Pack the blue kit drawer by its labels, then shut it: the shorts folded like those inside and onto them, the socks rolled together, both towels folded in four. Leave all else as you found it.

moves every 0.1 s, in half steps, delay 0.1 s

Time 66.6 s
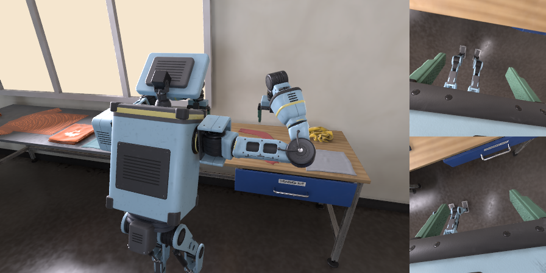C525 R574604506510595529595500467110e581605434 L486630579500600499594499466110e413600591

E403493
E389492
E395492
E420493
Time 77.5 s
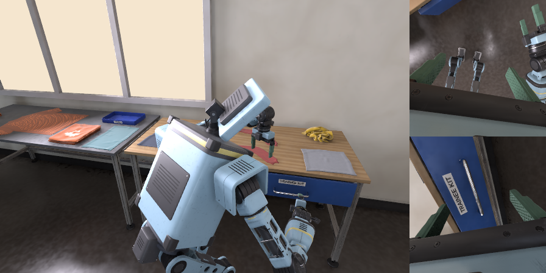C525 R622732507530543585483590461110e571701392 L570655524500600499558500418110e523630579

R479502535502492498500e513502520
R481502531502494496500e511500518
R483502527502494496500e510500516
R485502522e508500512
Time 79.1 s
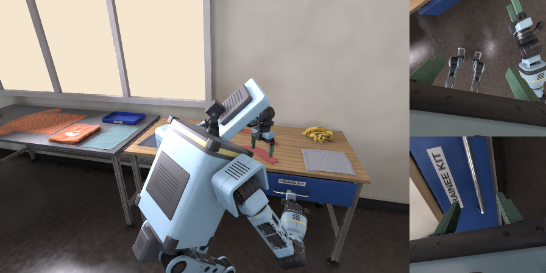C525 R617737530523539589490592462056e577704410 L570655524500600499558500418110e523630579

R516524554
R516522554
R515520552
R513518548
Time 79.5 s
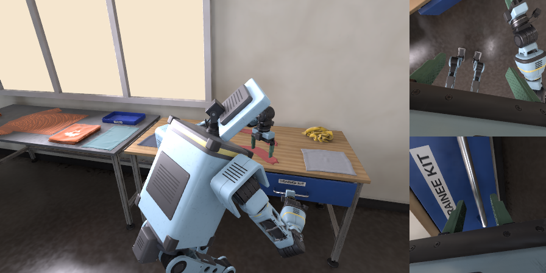C525 R620741540523539589490592463045e580704420 L570655524500600499558500418110e523630579

R509516536
R507512526
R504506514
R502502504
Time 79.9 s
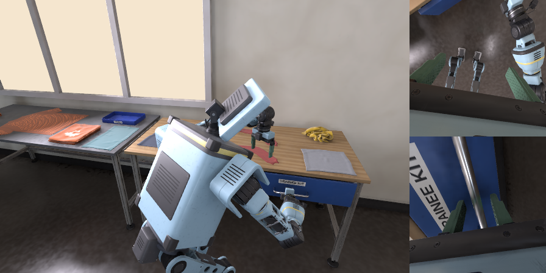C525 R623744548523539589490592463045e582702430 L570655524500600499558500418110e523630579

hold
hold
R500500500500500500460
R500500500500500500460
R500500500500500500461
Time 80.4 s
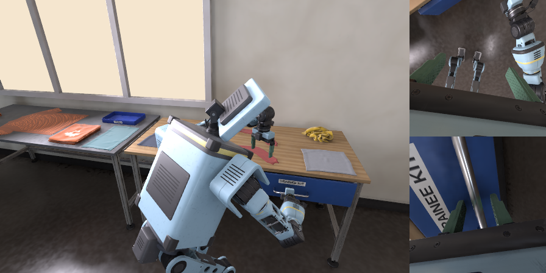C525 R623745548523539589490592462040e582702431 L570655524500600499558500418110e523630579

hold
hold
hold
hold
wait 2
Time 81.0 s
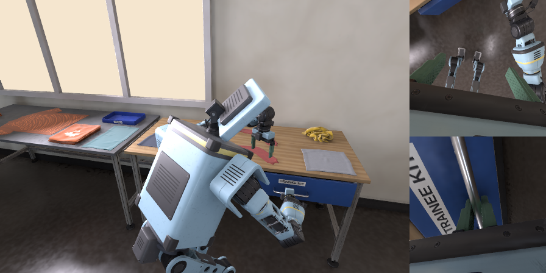C525 R623745548523539589490592462014e582702430 L570655524500600499558500418110e523630579

hold
R500496502
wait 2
R498494494
R496494486
R493494478
R491494470
R491494466
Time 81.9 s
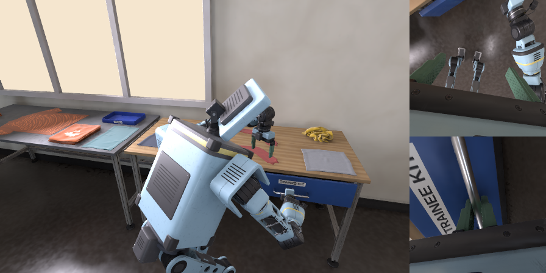C525 R622745545523539589490592462014e581703427 L570655525500600499558499418110e523630579

R491494462
R489494460
R489496456e495498454
R489496450e495496450
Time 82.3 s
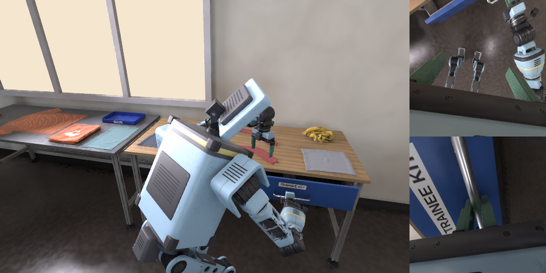C525 R620745538523539589490592462014e579704420 L570655524500600499558499418110e523630579

R488496446e490496446
R486496444e488496444
R488496444e490492446
R488496444e490490446
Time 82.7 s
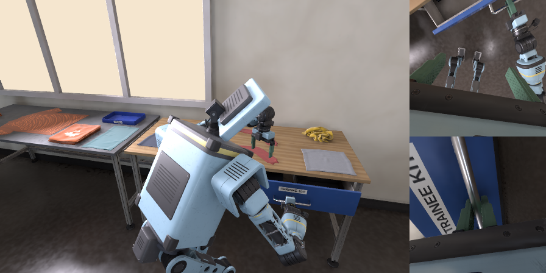C525 R617745528523539589490592462014e578703409 L570655524500600499558499418110e523630579

R488496444e490488446
R488496444e490484446
R488496442e491482448
R490496442e493480448
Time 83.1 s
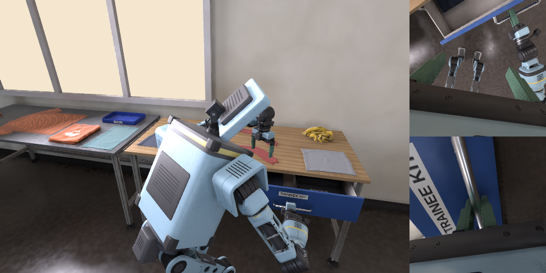C525 R614745516523539589490592462014e575701398 L570655524500600499558499418110e523630579

R490496442e493478450
R490496444500502500500e493474452
R490496444
R490496442
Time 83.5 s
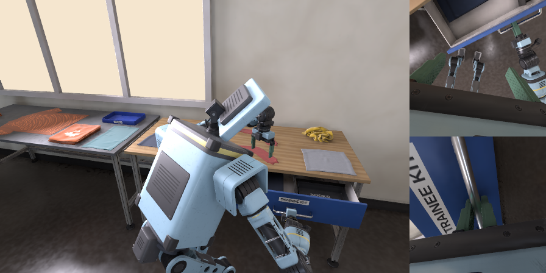C525 R610745505523539589490592462014e574696388 L570655524500600499558499418110e523630579

R490496442
R492496442
R492496444
R494496448
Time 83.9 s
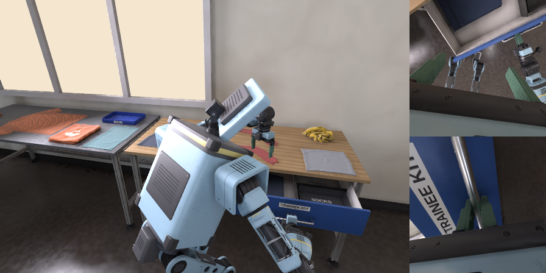C525 R607745493523539589490592462014e572690378 L570655524500600499558499418110e523630579

R495496452
R497498456
R497498460
R499498464
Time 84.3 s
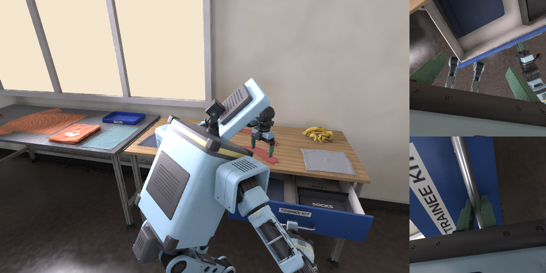C525 R604745483523539589490592462014e571684372 L570655524500600499558499418110e523630579

R499498468
R501498472
R501498476
hold
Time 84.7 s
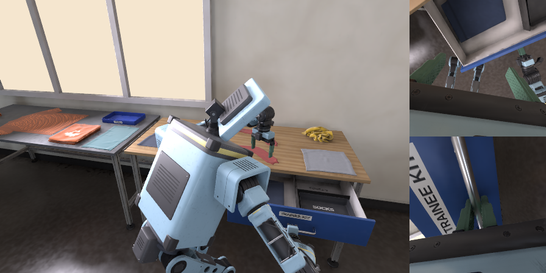C525 R603745477523539589490592462014e571679368 L570655524500600499558499418110e523630579

hold
hold
R506498490
R504498486
R501498480
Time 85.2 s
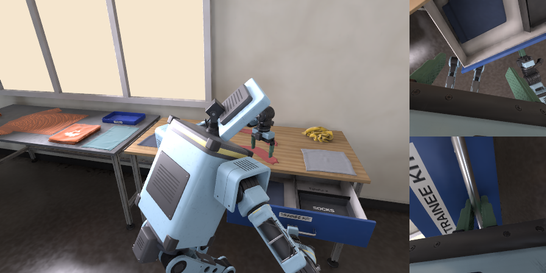C525 R602744476523539589490592462014e571678367 L570655524500600499558499418110e523630579

R499498476
R497498472
R497498472
R495498472
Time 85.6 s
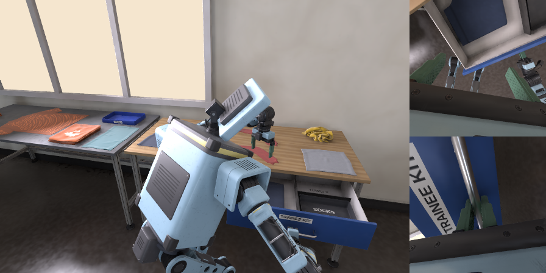C525 R601744472523539589490592462014e571675365 L570655524500600499558499418110e523630579

R495498472
R493498472
R493498472
R493498474
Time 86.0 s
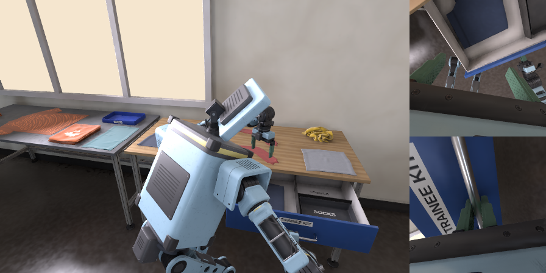C525 R600744467523539589490592462014e571671363 L570655524500600499558499418110e523630579

R493498478
R493498482
R494498486
R496498490
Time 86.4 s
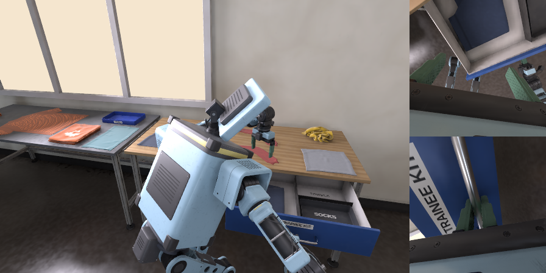C525 R599744463523539589490592462014e571669362 L570655524500600499558500418110e523630579

hold
hold
R496498490
R494498486
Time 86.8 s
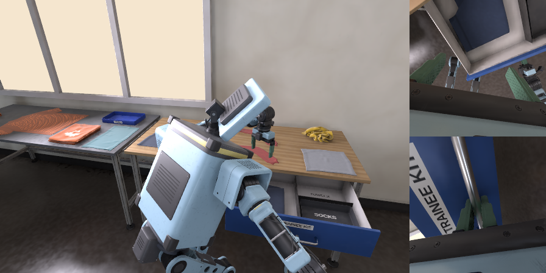C525 R599744462523539589490592462014e571668361 L570655524500600499558500418110e523630579

R491498480
R491498478
R491498474
R489498472
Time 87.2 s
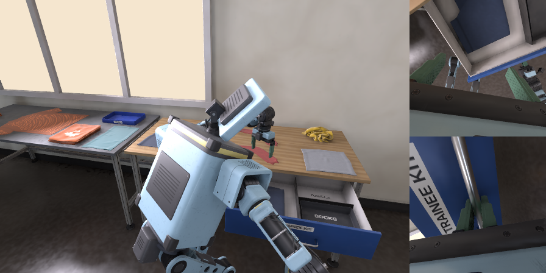C525 R598744458523539589490592462014e571665360 L570655524500600499558500418110e523630579

R489498472
R489498472
R489498472
R489498472
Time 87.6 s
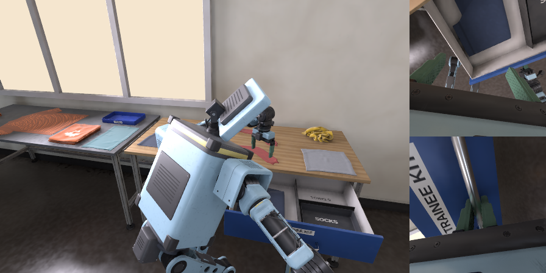C525 R596744453523539589490592462014e572662359 L570655524500600499558500418110e523630579

R489498474
R489498476
R491500480
R492500484
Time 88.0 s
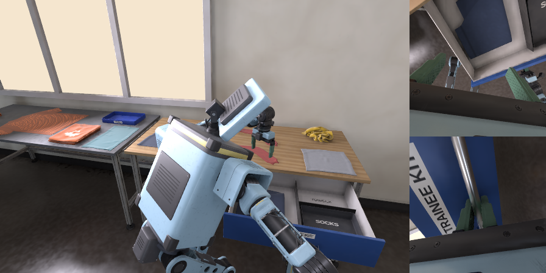C525 R595744449523539589490592463014e573659359 L570655524500600499558500418110e523630579

R494500488
hold
hold
R494500490
R492500484
